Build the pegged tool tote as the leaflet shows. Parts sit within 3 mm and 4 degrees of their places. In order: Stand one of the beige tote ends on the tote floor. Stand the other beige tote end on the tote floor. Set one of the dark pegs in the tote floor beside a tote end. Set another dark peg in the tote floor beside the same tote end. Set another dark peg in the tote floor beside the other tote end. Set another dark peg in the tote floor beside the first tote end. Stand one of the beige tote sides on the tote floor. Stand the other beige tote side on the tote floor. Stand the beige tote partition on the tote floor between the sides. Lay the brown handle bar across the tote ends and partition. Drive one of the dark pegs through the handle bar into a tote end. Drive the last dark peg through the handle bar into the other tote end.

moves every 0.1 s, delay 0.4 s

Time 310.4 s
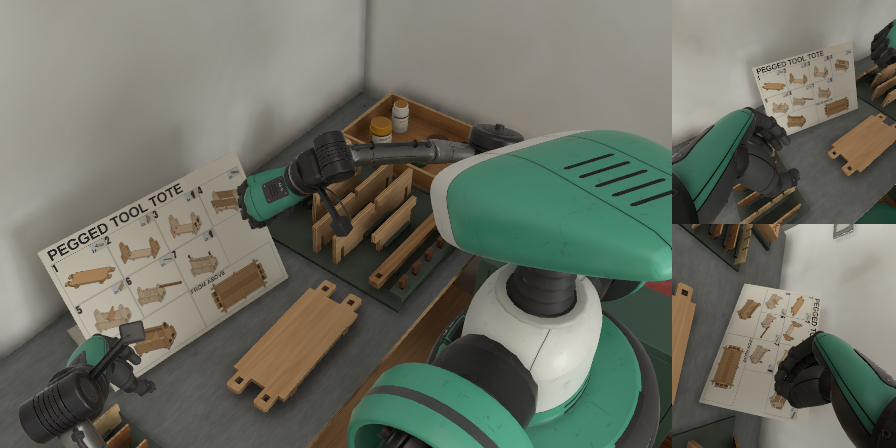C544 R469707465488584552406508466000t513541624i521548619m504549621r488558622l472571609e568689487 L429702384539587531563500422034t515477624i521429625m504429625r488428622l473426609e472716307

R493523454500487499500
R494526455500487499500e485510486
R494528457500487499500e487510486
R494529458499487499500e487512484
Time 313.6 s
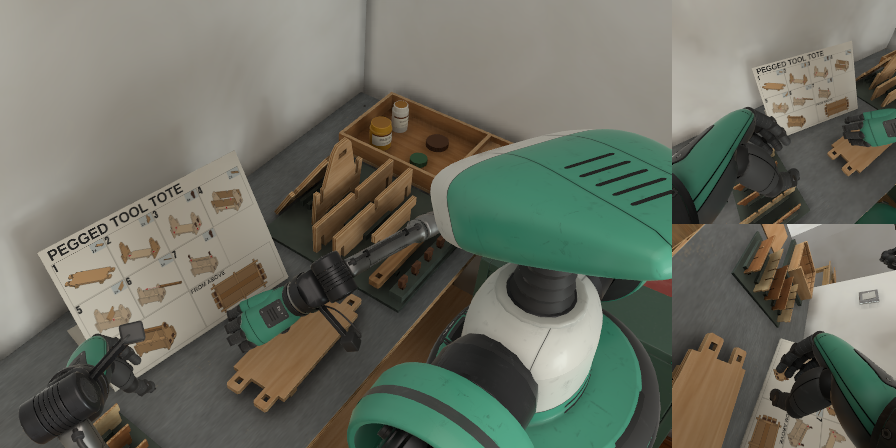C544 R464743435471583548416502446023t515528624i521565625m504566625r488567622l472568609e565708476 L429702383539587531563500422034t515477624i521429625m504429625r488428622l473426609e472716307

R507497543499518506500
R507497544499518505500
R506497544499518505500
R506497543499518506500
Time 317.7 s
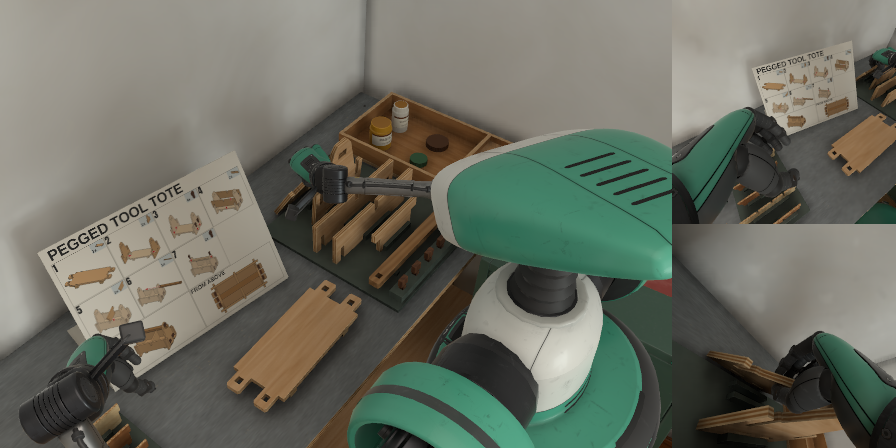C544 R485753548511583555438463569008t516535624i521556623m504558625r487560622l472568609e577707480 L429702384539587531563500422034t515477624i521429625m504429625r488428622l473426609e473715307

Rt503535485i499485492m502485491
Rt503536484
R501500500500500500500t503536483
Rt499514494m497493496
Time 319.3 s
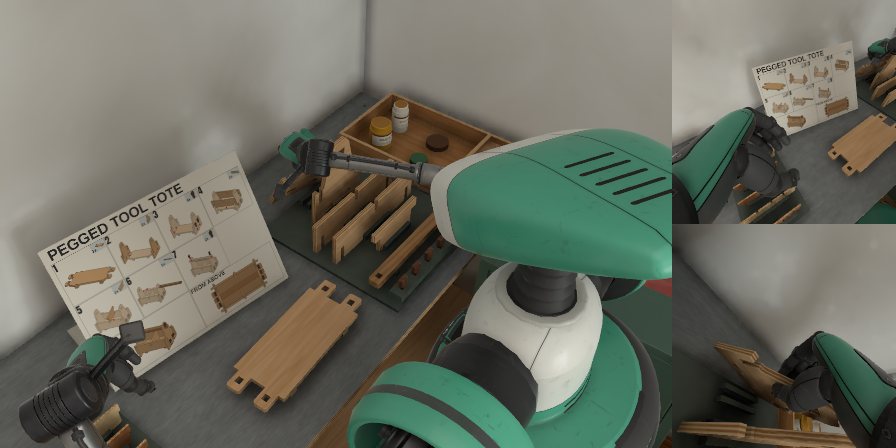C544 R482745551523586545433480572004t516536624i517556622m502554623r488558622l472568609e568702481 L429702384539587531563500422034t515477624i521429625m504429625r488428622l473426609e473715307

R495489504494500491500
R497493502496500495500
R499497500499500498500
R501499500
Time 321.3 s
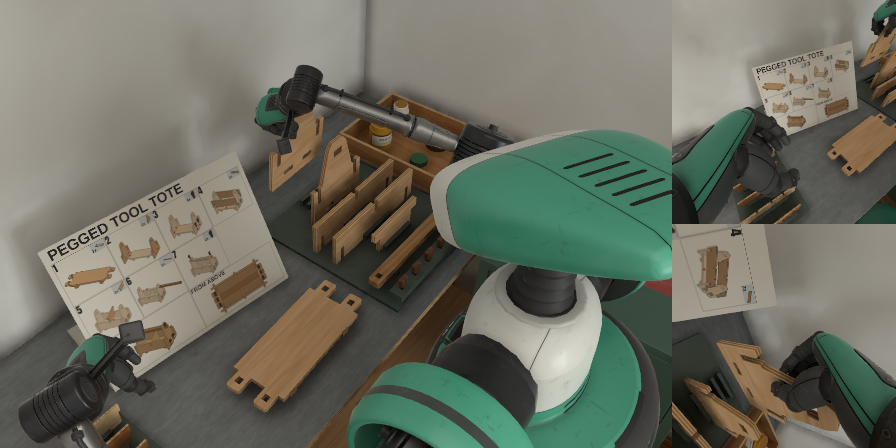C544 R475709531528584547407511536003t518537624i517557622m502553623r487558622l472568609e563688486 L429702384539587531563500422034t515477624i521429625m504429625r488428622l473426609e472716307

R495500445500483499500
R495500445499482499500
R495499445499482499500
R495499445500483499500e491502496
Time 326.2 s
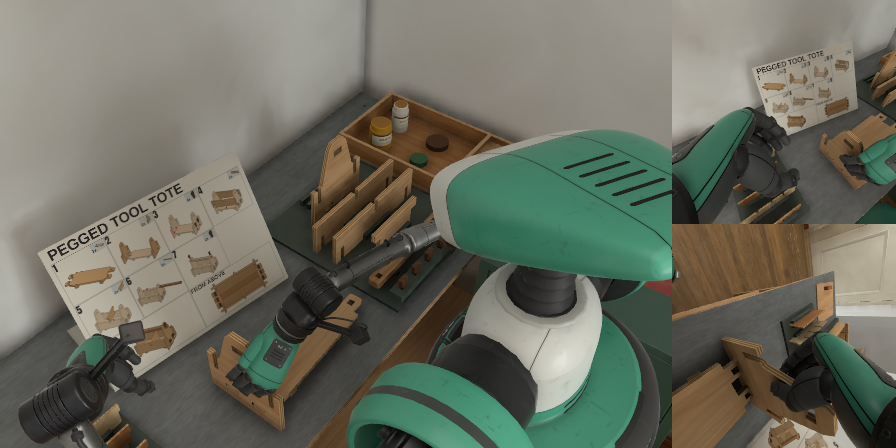C544 R465750416459582541464527410003t519537624i517557622m503552623r487558622l472568609e556710470 L429702384539587531563500422034t515477624i521429625m504429625r488428622l473426609e472716307

R506499508
R505499507
R503499504
hold
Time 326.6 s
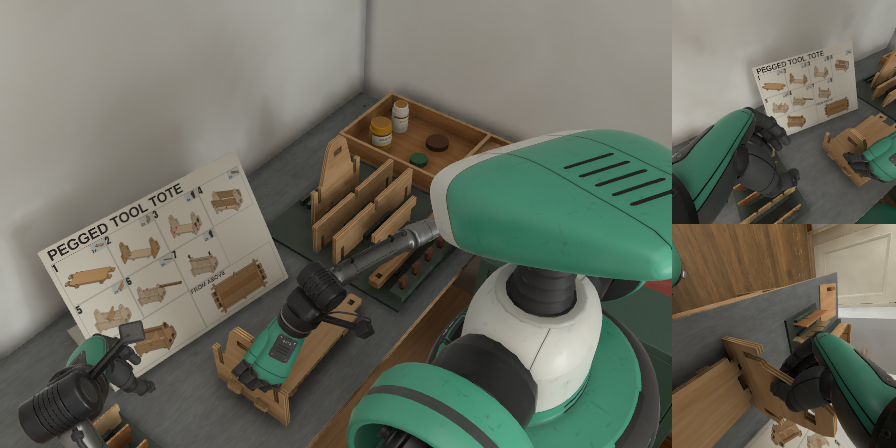C544 R467749419459581541465528410003t519537624i517557622m503552623r487558622l472568609e558709472 L429702384539587531563500422034t515477624i521429625m504429625r488428622l473426609e472716307

hold
hold
R501500501502498499500
R502500502503497499500
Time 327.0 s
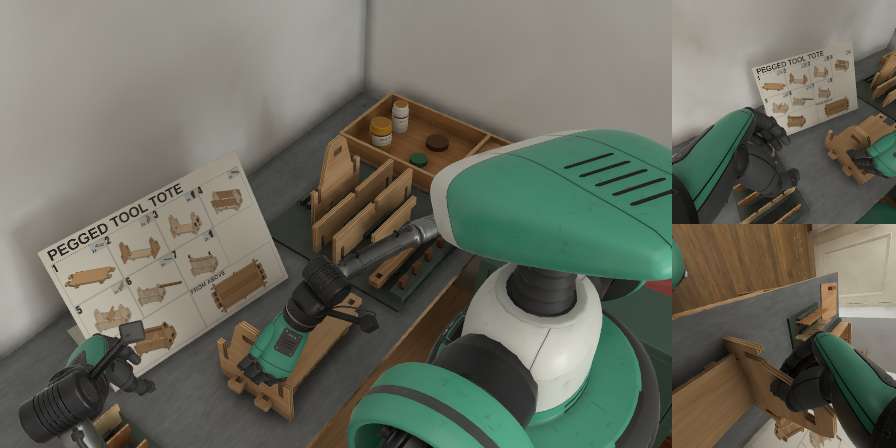C544 R469749421459582541465528410003t519537624i517557622m503552623r487558622l472568609e561709473 L429702384539587531563500422034t515477624i521429625m504429625r488428622l473426609e472716307

R502499501502498499500
hold
hold
hold
R500500500t500526488i502486494m501498499
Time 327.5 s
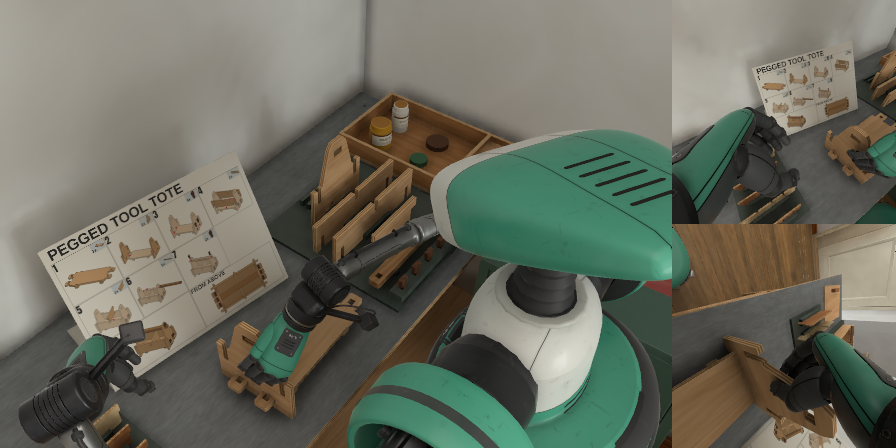C544 R469750422459581542468530410003t519537624i517557622m503552623r487558622l472568609e560708474 L429702384539587531563500422034t515477624i521429625m504429625r488428622l473426609e472716307

Rt500509497i501495499m501499500
Rt500499500i500501500m499500500
Rt500499500i500501500m499500500r500502500l500502500
Rt499499500i500502500m500501500r500503500l500503500
Rt499498500i500502500m500502500r500504500l500504500
Rt499493500i500507501m500508500r500507500l500506500
Rt497490500i501511502m500510501r500508500l500505500
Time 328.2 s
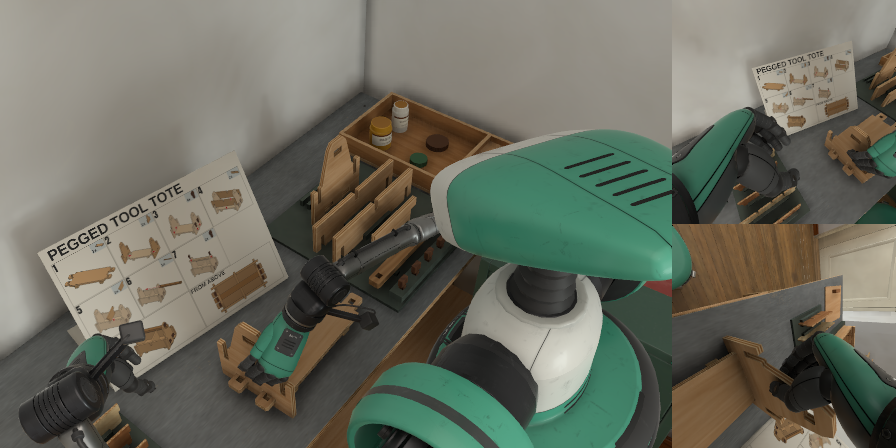C544 R469749422459581542469530410005t520536624i517559623m503553623r488558622l472568609e560708474 L429702384539587531563500422034t515477624i521429625m504429625r488428622l473426609e472716307

Rt497493500i503510502m500511501r500505500l500502500
Ri503505501m501507501r500504500l500499500
R500498500i502500500r500502500l500497500
R503492499t499500500i501498500m501502501l500496500
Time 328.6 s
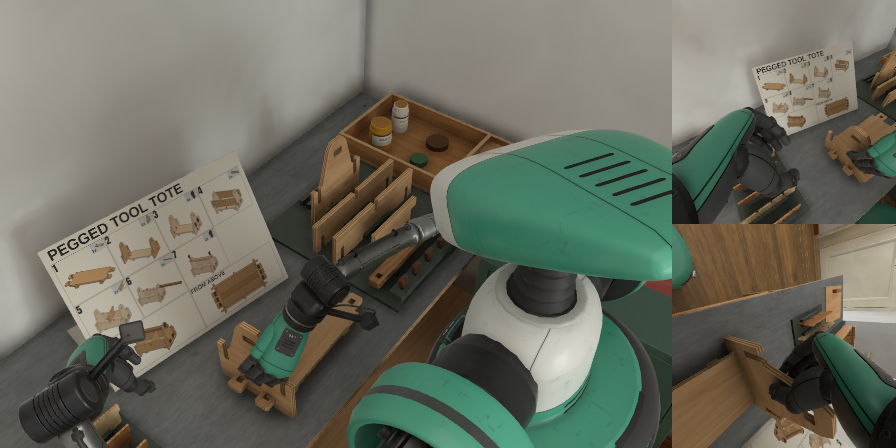C544 R469750422459581542469531410010t519533624i517561623m502555623r487561622l472572609e560708474 L429702384539587531563500422034t515477624i521429625m504429625r488428622l473426609e472716307

R505485497i501497500
R507477495
R509471495
R511463496500501500500
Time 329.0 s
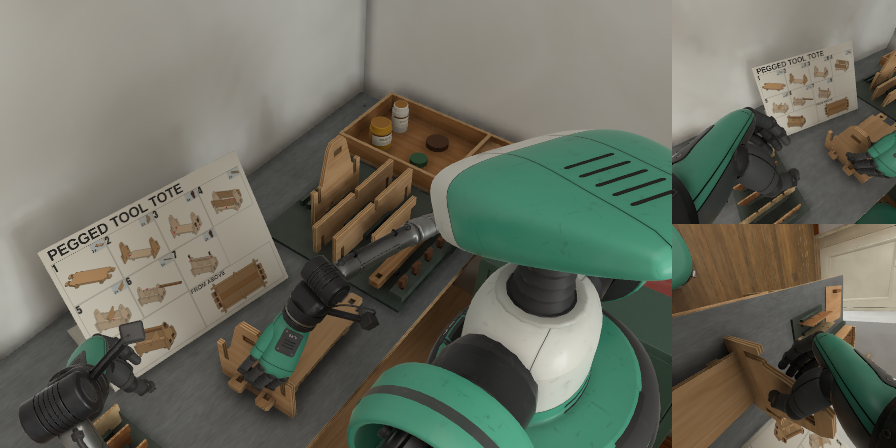C544 R469749422459581542469531410029t516525624i520571625m503567625r487569622l472574609e560708474 L429702384539587531563500422034t515477624i521429625m504429625r488428622l473426609e472716307

R513460500499503500500
R511470516499509501500
R508485533499515502500
R506493541499518502500
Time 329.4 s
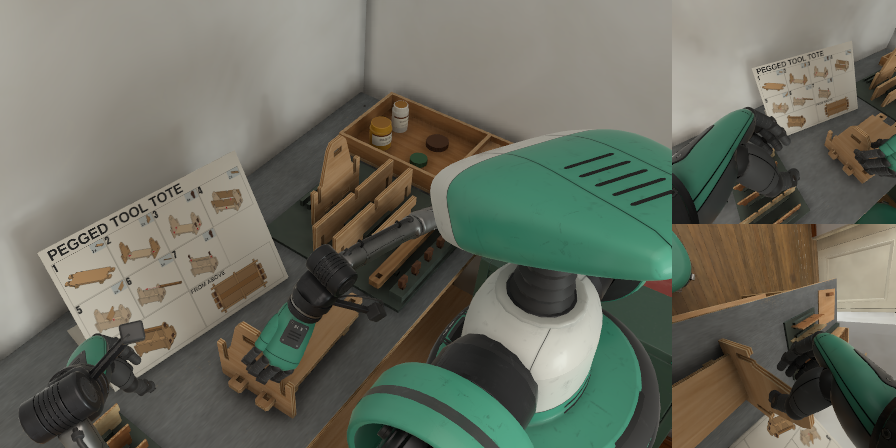C544 R472740420459581542469530410028t515525624i521569625m504568625r487569622l472571609e559706475 L429702384539587531563500422034t515477624i521429625m504429625r488428622l473426609e472716307

R506495542499518503500
R505496542499518503500e524492512
R505496541499518503500
R505495541499518503500
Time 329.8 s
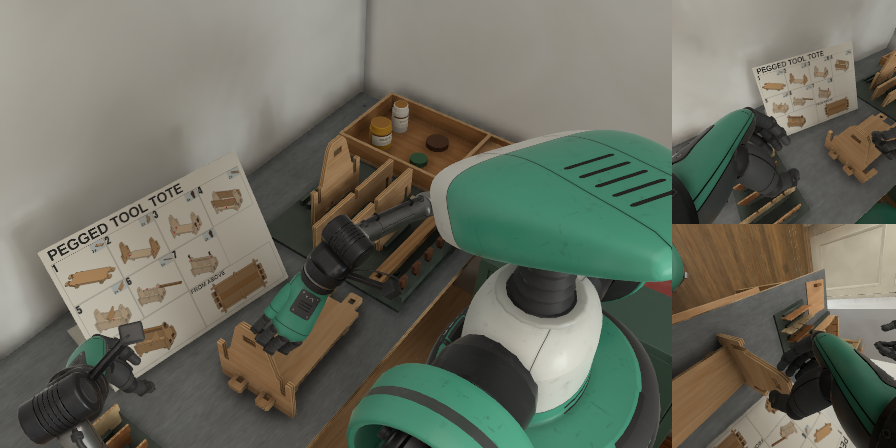C544 R477727426463581546457528414028t515525624i521568625m504568625r487569622l472571609e563702479 L429702383539587531563500422034t515477624i521429625m504429625r488428622l473426609e472716307

R505496542499518503500
R505496542500518503500
R505496542500518503500
R505496542499518502500
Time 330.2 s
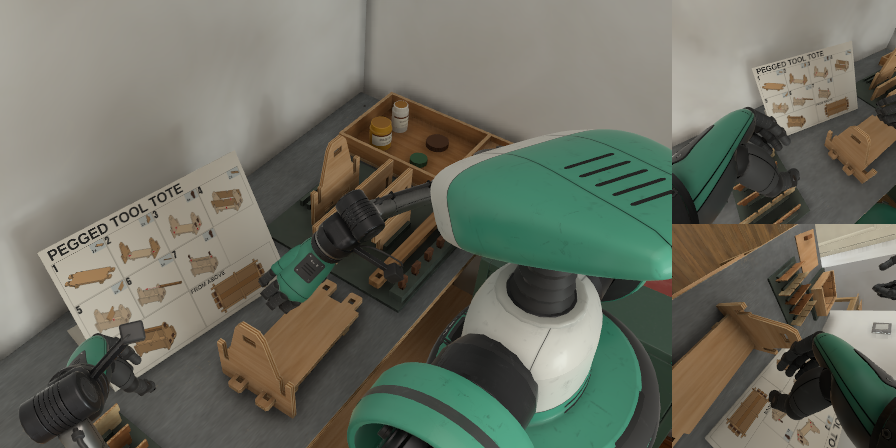C544 R480725445472580553434524429028t515525624i521568625m504568625r487569622l472571609e574699484 L429702384539587531563500422034t515477624i521429625m504429625r488428622l473426609e472716307

R505495543499518502500
R505495542499518503500
R505496542499518503500
R505496542499518503500
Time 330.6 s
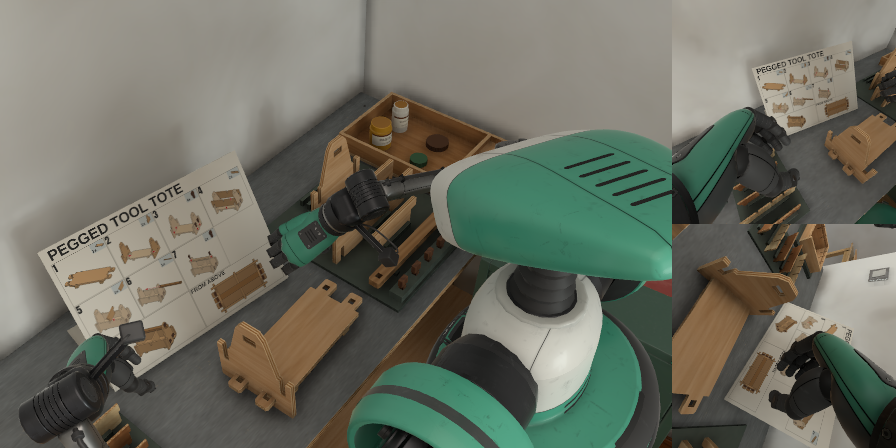C544 R483724463484580558416520449028t515525624i521568625m504568625r487569622l472571609e582697487 L429702384539587531563500422034t515477624i521429625m504429625r488428622l473426609e472716307

R505495543499518503500
R505495543500518503500
R505495543500518503500
R505496543499517503500
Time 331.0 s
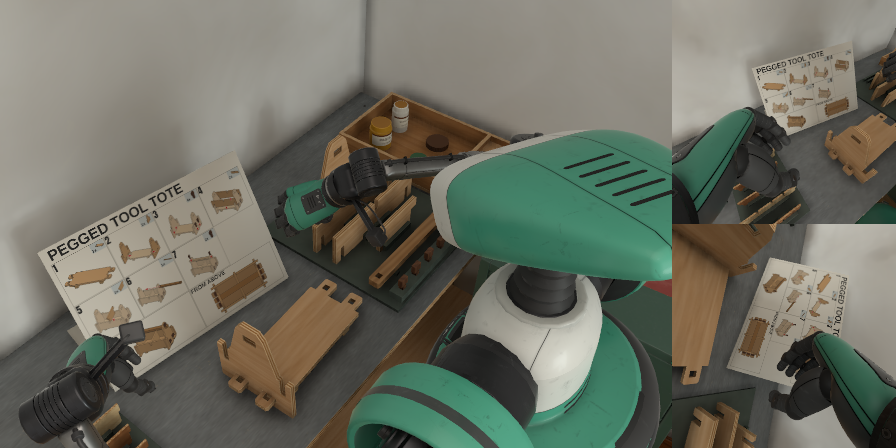C544 R486722482497581559405515474028t515525624i521568625m504568625r487569622l472571609e588695488 L429702384539587531563500422034t515477624i521429625m504429625r488428622l473426609e472716307

R505495543499517503500
R505495543500518503500
R505495543500518503500e494495502
R505495543499518503500
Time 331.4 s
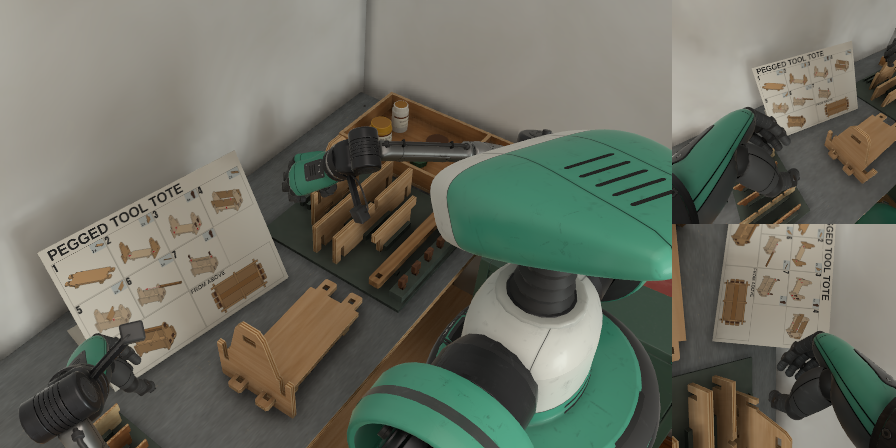C544 R489720501509582557401510500028t515525624i521568625m504568625r487569622l472571609e590693488 L429702384539587531563500422034t515477624i521429625m504429625r488428622l473426609e472716307

R505495543499518503500
R505495543500518503500
R505496543500517503500
R504502538500516503500
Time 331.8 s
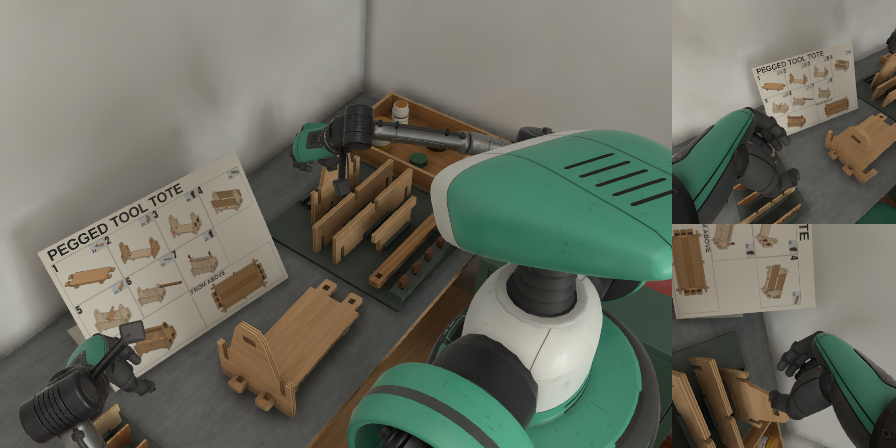C544 R492718519520584551404506527028t515525624i521568625m504568625r487569622l472571609e589692489 L429702384539587531563500422034t515477624i521429625m504429625r488428622l473426609e472716307

R504508532500513503500
R502514520500508502500
R501516508
R500511501
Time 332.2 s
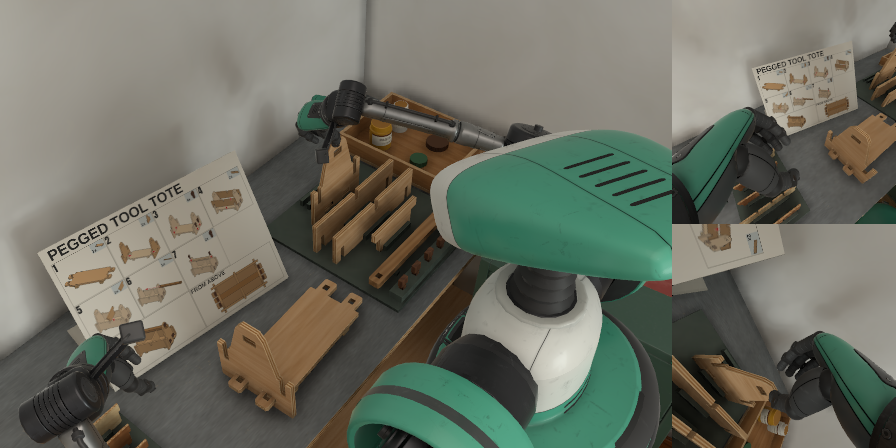C544 R495716538529586543414503552028t515525624i521568625m504568625r487569622l472571609e584691489 L429702384539587531563500422034t515477624i521429625m504429625r488428622l473426609e472716307

hold
hold
R501506498501500500500
R501512496
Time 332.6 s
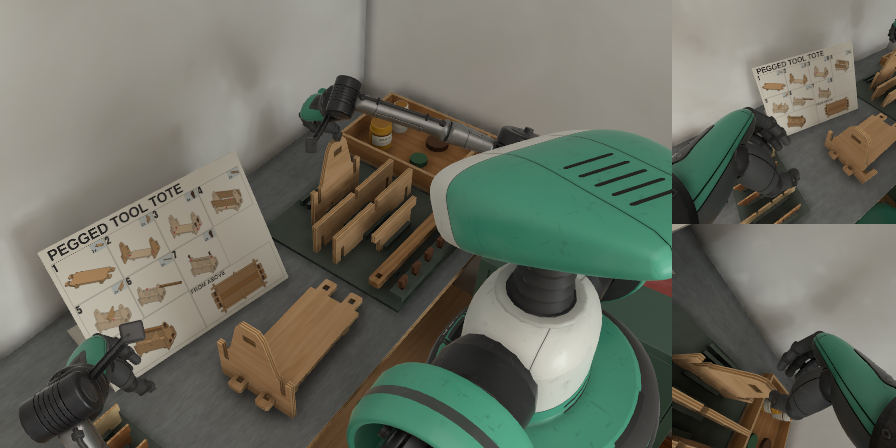C544 R497722547532587538422501563028t515525624i521568625m504568625r487569622l472571609e580692488 L429702384539587531563500422034t515477624i521429625m504429625r488428622l473426609e472716307

R500519497
R500525499
R500529499
R500530499
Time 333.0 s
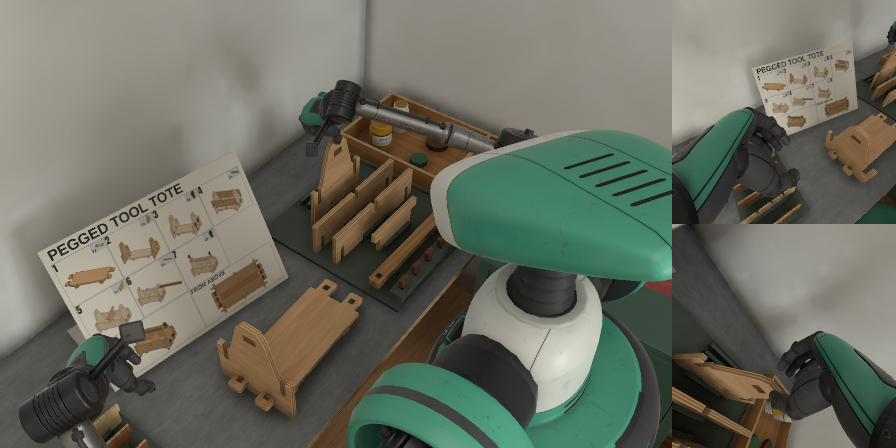C544 R497723547532586539422500563028t515525624i521568625m504568625r487569622l472571609e581693488 L429702384539587531563500422034t515477624i521429625m504429625r488428622l473426609e472716307

R500527500e500505497
R500524501
R500519502
R500515502499500501500
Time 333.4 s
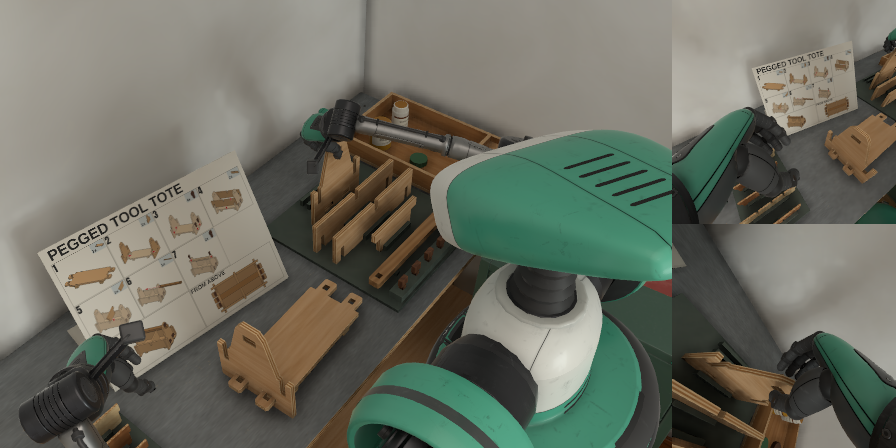C544 R497734546532586539422500563028t515525624i521568625m504568625r487569622l472571609e582696487 L429702384539587531563500422034t515477624i521429625m504429625r488428622l473426609e472716307

hold
R500501500500500500500
hold
hold
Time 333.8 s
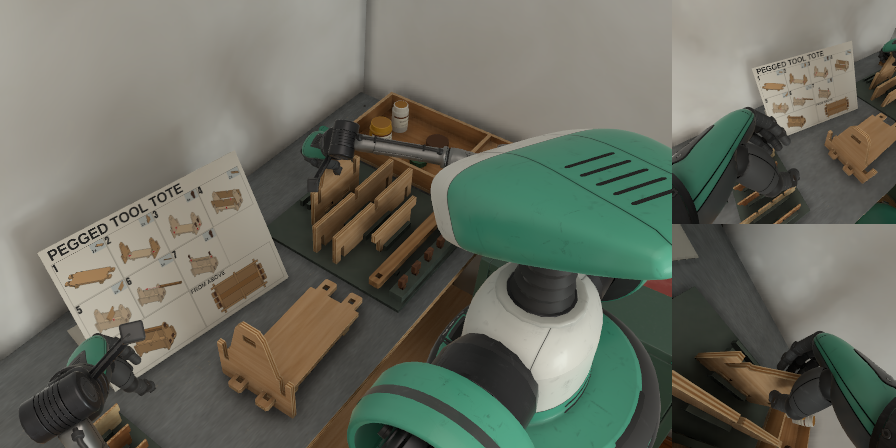C544 R497744547532586539422500563028t515525624i521568625m504568625r487569622l472571609e581699485 L429702384539587531563500422034t515477624i521429625m504429625r488428622l473426609e473715307

Rt500506500i500492500m500493500r500494500
Rt502520498i500484495m500489499r500491500
Ri500484495m500489498r500490500
Ri499485494m501488497
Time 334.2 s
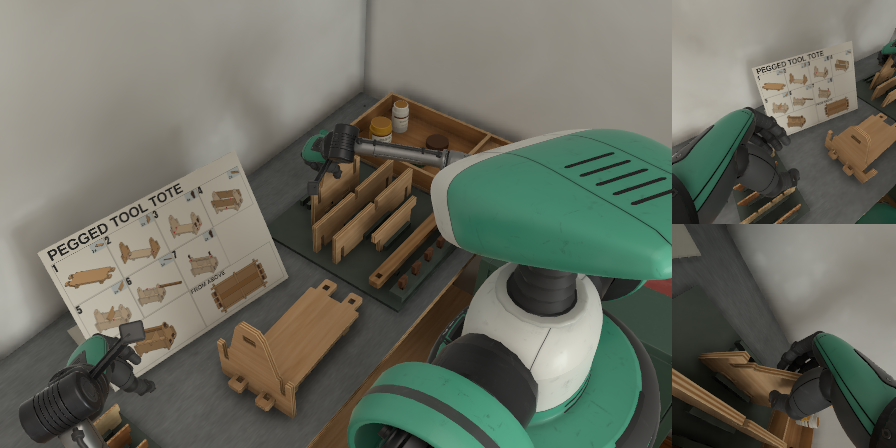C544 R497746547532586539422500563028t515525624i521568625m504568625r487569622l472571609e581699485 L429702384539587531563500422034t515477624i521429625m504429625r488428622l473426609e473715307

Rt502516496i499485493m501488496
Rt502524493i499485493
Rt502529490
Rt502533487
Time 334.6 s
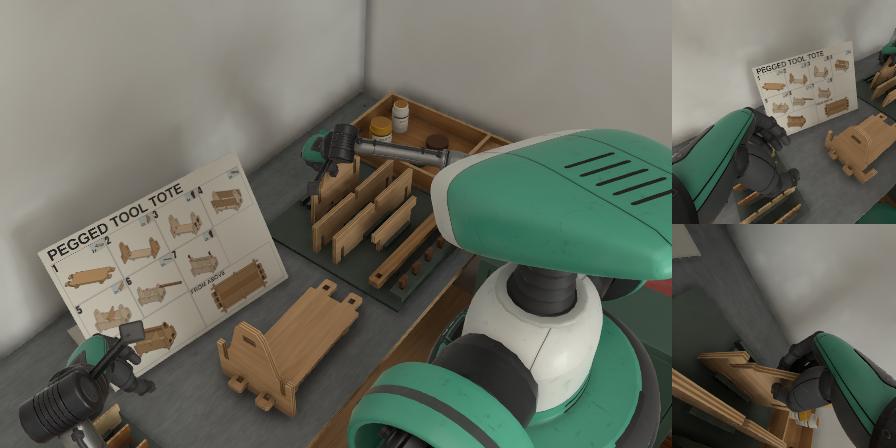C544 R497746547532586539422500563007t516536624i521558623m503559625r487561622l472571609e581699485 L429702384539587531563500422034t515477624i521429625m504429625r488428622l473426609e472715307

Rt502534485
Rt501535484m501490495
hold
hold
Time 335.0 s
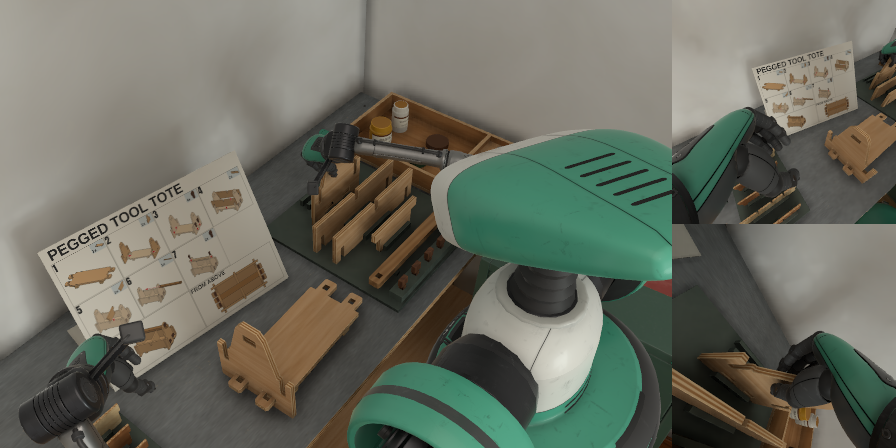C544 R497746547532586539422500563005t516536626i521556622m504556625r487558622l472571609e581699485 L429702383539587531563500422034t515477624i521429625m504429625r488428622l473426609e473715307

R500495501
R500489501
R500483501
R500480500
R500481499
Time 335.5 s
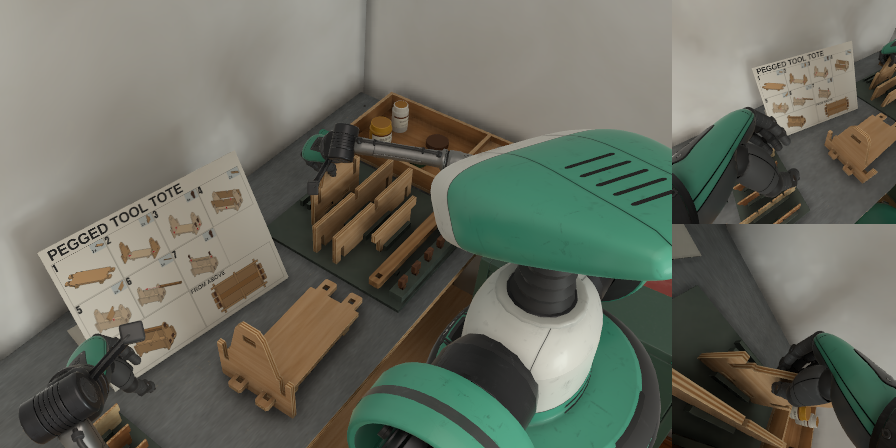C544 R497746547532586539422501563005t516538626i521557623m504558626r487559622l472571609e581699485 L429702383539587531563500422034t515477624i521429625m504429625r488428622l473426609e473715307

R500485499
R500492500
hold
hold
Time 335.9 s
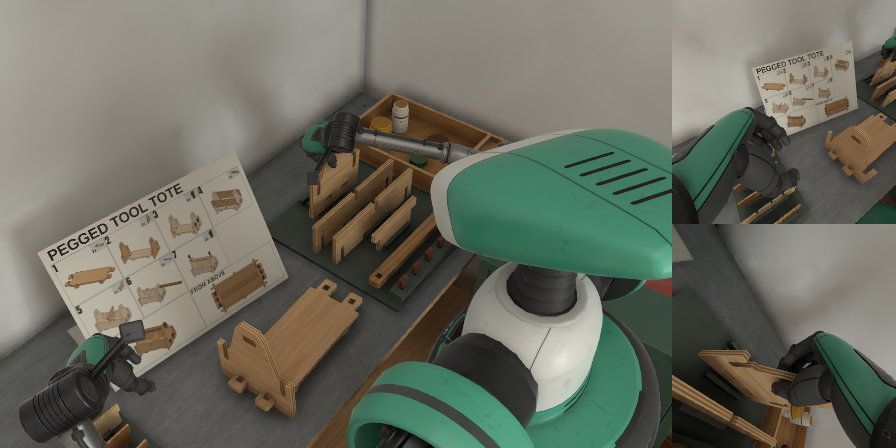C544 R497739547532587539422500563005t516538625i521557623m504558626r487559622l472571609e581698486 L429702384539587531563500422034t515477624i521429625m504429625r488428622l473426609e472715307

hold
R500499499
hold
hold
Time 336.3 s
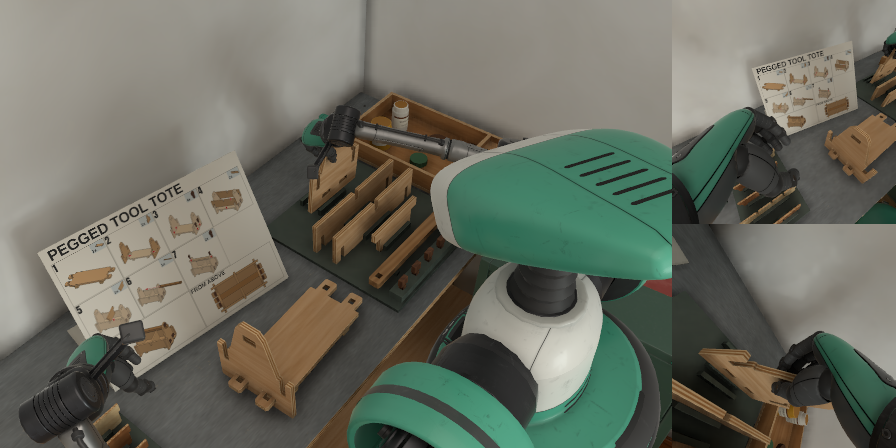C544 R497736547532587539422500563005t516538625i521558623m504558626r487559622l472571609e581697487 L429702384539587531563500422034t515477624i521429625m504429625r488428622l473426609e472715307

R500500499
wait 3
R501490497500495500500
R502481493501490500500
R504474490501486499500
R504472488500483499500
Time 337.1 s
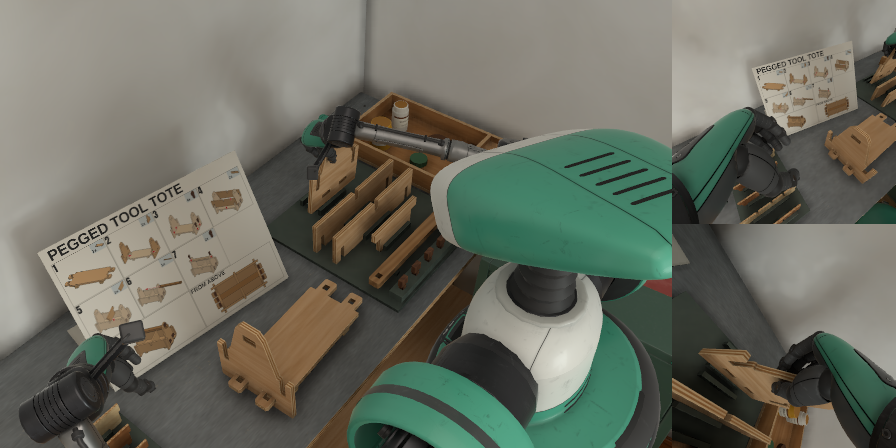C544 R497737547532587539422500563005t516538625i521558623m504558626r487559622l472571609e581697486 L429702384539587531563500422034t515477624i521429625m504429625r488428622l473426609e472715307

R505472485500481499500
R506475483501481499500
R506478481501481499500
R506481478500481500500
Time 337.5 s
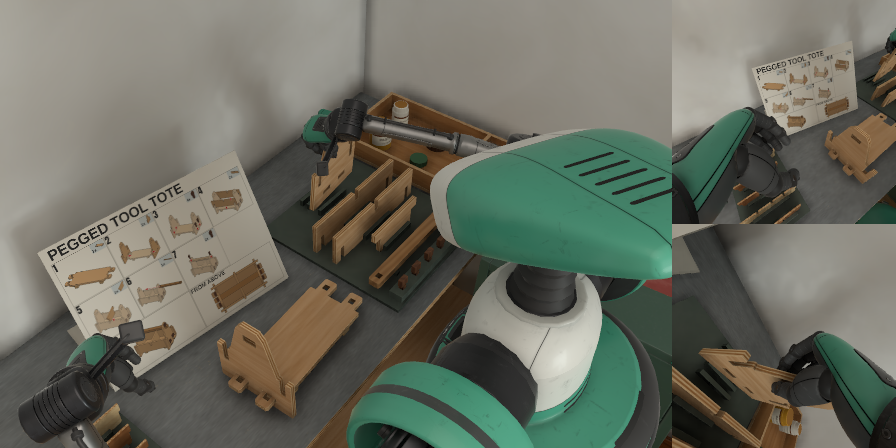C544 R497730544527586543415500552005t516538625i521557623m504558626r487559622l472571609e586694488 L429702384539587531563500422034t515477624i521429625m504429625r488428622l473426609e472715307

R508485475500481500500
R509489473500481499500
R509492471500481499500
R509494469500481499500
